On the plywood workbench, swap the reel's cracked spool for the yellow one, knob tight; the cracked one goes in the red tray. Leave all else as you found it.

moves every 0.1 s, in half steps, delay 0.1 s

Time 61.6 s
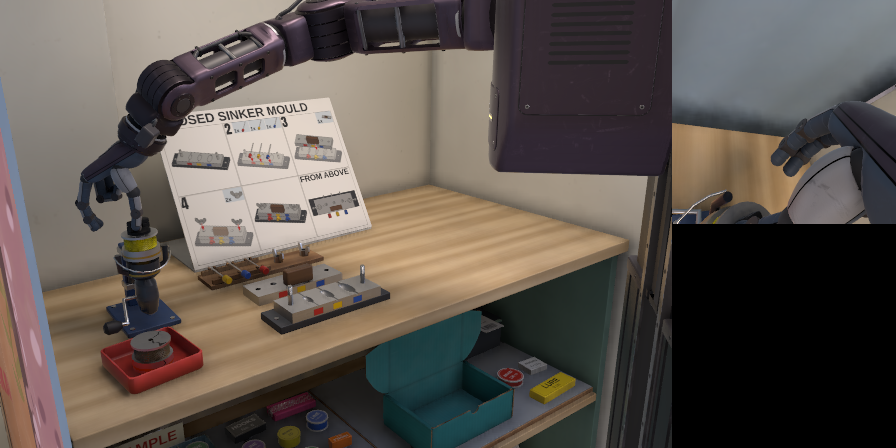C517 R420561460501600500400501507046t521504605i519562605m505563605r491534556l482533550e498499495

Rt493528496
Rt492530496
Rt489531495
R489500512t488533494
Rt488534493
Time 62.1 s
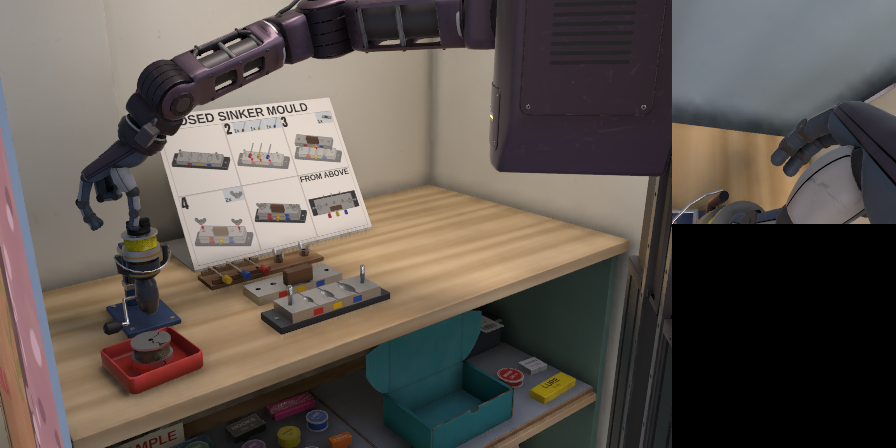C517 R420561461501600500400501507043t523507605i519562605m505563605r491534556l482533550e497498495

Rt487535492
Rt487535491
Rt486536490
Rt486536490
Rt486535489
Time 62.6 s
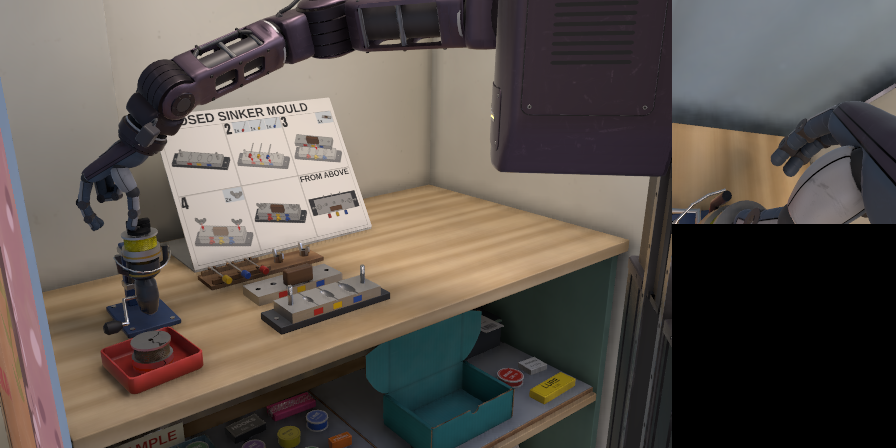C517 R421561460501600500400501507039t520511605i519562605m505563605r491534556l482533550e497498495

R485500519t485535489
R483500520t485535488
R482500522
R483500523t485531488
R492504509t496500500
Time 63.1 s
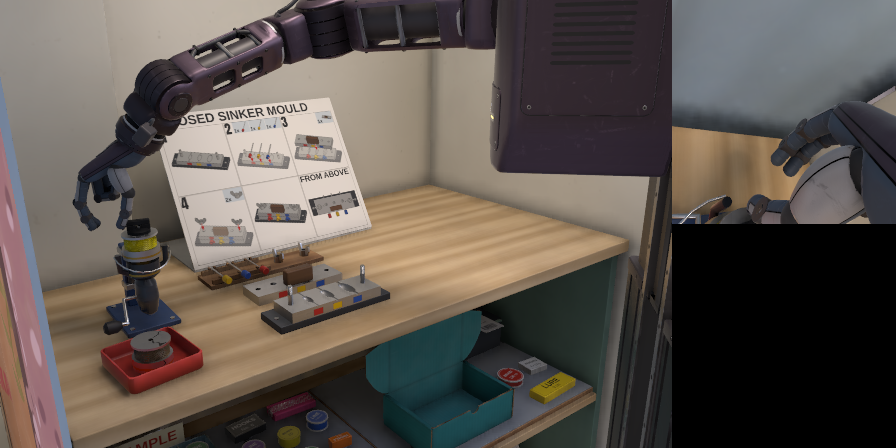C517 R419561461500600501400500508017t511533600i519562605m505563605r491534556l482533550e497498494

Rt504478509
Rt505474510
R503496495t506481506
Rt504490502
R500498497
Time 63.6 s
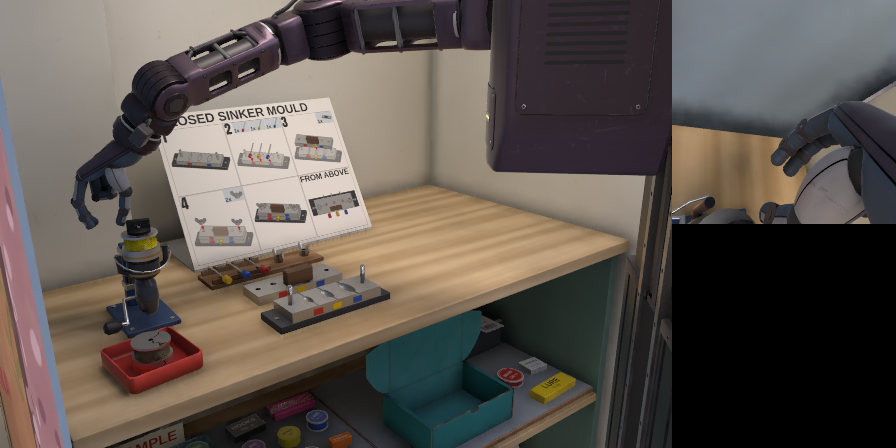C517 R418561463500600500400500507031t511519604i519562605m505563605r491534556l482533550e497498494

R501498483
R503498465
R517498458
R529500461t505497500
R528500486
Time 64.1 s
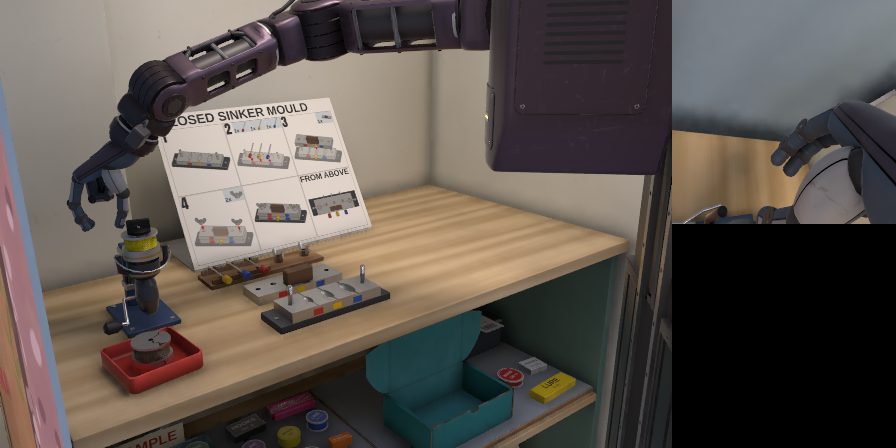C517 R419561457500600500400500507030t512519604i519562605m505563605r491534556l482533550e496498493

R515500508
R499500514
R491500514
R491500514t498501500
R492500518t497502500
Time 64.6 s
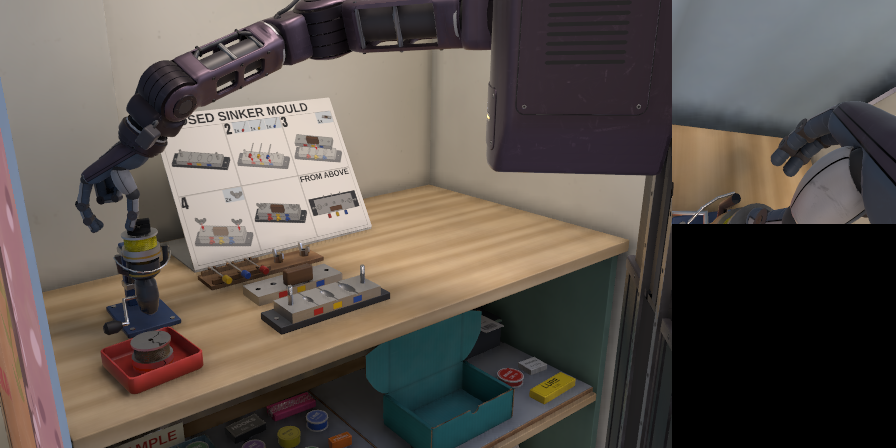C517 R421561459500600500400500507036t515514604i519562605m505563605r491534556l482533550e497498495

R496500522t495504500
R499500523
Rt490507500
Rt489507500
Rt488508500
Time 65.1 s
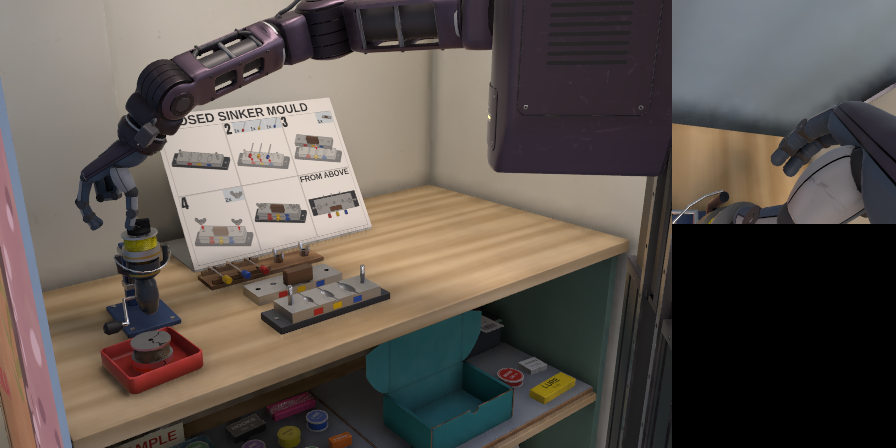C517 R420561461500600500400500507038t522512605i519562605m505563605r491534556l482533550e498498495

Rt486509499
Rt485509498
R499502514t484510498
R498502518t482511498
R497502521t481511497
R496502522t480512497
Rt479512497
Rt479513497
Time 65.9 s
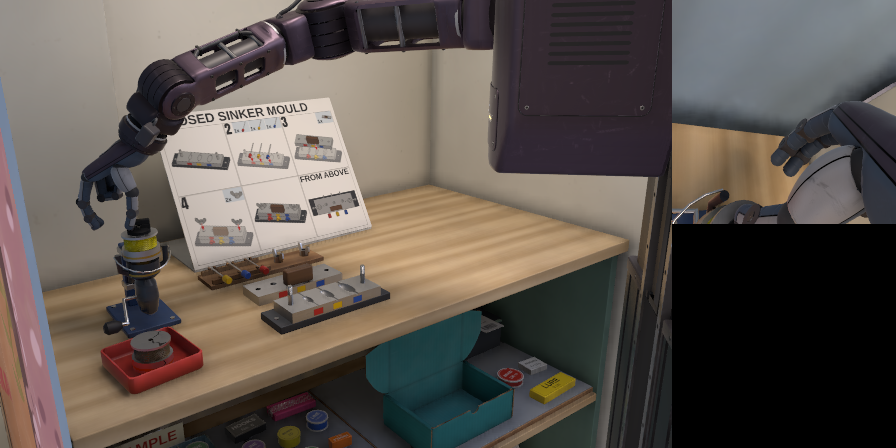C517 R420561461500600500400501507037t522513605i519562605m505563605r491534556l482533550e498498496

Rt478513496
Rt478514496
hold
R497502521t476508497i501507500m500507500
R500500508t475506497i501508500m500508500
R503498495t474506496i500506500m500506500
R505488488t474503496i500505500m500505500e497484497
R508472488t477501496
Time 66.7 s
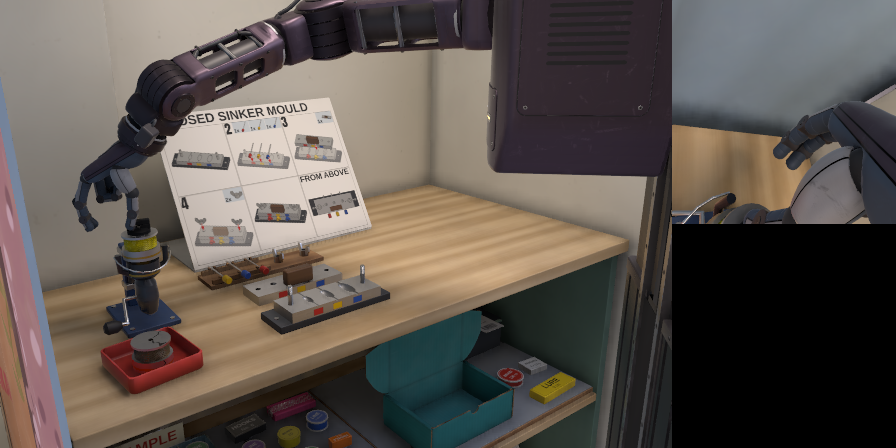C517 R421561458501600500400501508043t512514604i520570605m505570605r491534556l482533550e497497495

R513442497t480494496i500506500m500506500
R524418506i500503500m500503500
R548416506t502487501i500508500m500508500
R566428505t513492503i500503500m500503500e539452543
R573440504t514487503i500509500m500509500e546454545
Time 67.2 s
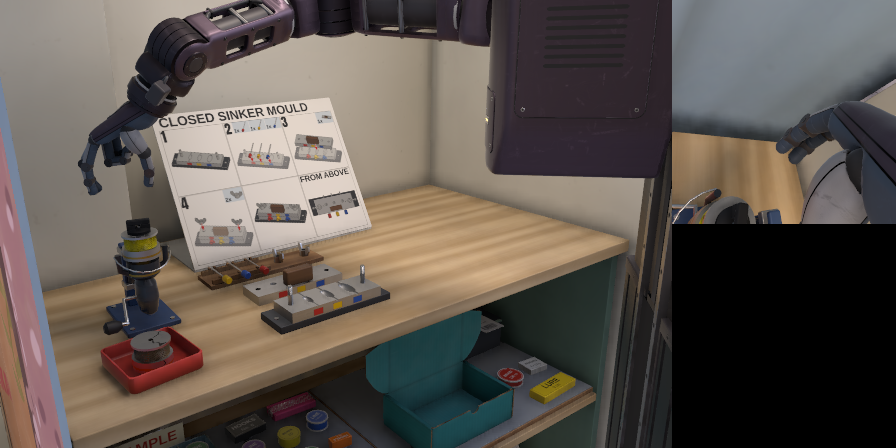C517 R429545459500600500400500507063t499503603i520578606m506578605r491534556l482533550e503488501

R569450505t513493502i500504500m500505500
R552464502t508492501i500506500m500507500
R534474499m500503500
R517486498
hold
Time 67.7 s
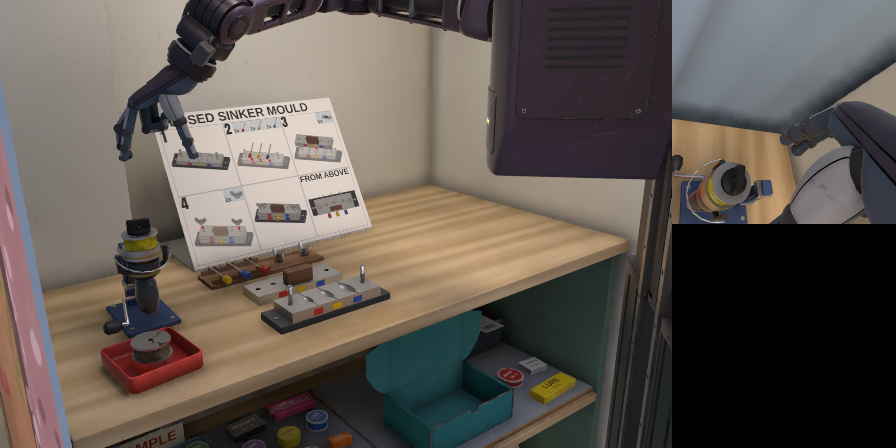C517 R440536460500600500400500507080t512493604i520586605m506585605r491534556l482533550e510482507

hold
hold
hold
hold
hold
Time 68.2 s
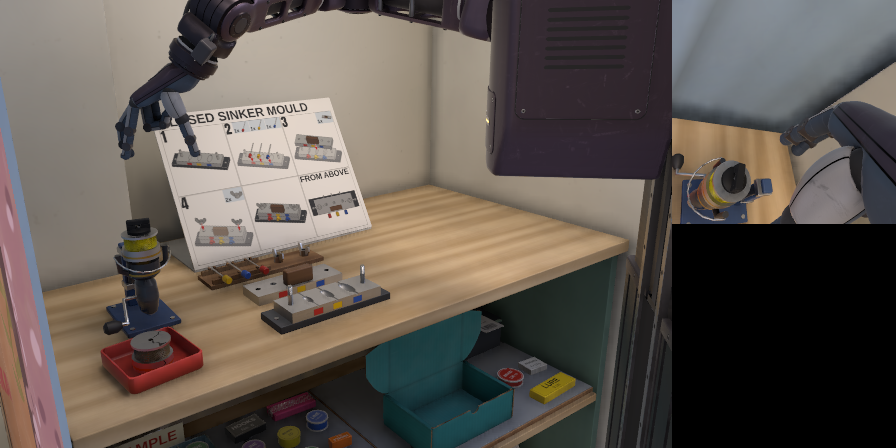C517 R440536460500600500400500507080t512493604i520586606m506585605r491534556l482533550e510482507

hold
hold
hold
hold
hold
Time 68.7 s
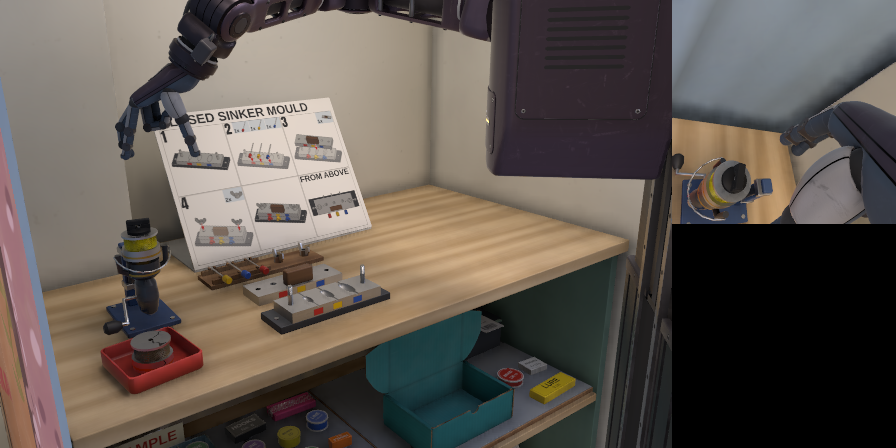C517 R440536460500600500400500507080t512493604i520586606m506585605r491534556l482533550e510482507

done
